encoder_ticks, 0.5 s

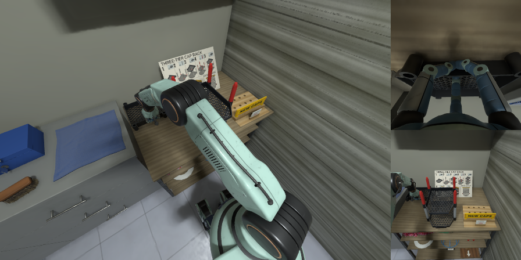R joints -19 53 64 -10 37 -43, 656 228 29, 30 5 -95, 35 92 16, 0, tips 0 -6 146, 6 2 145, -11 6 147. Torso joints 235. Base. Camera 41 182 691, 53 -22 -82, -39 -92 0
1827,2651,2774,1937,2469,1564,0,0,-6,146,6,2,145,-11,6,147,235,0,0,2048

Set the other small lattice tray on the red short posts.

1825,2616,2781,1939,2493,1560,40,0,23,124,-28,-16,112,27,-15,112,235,0,0,2048
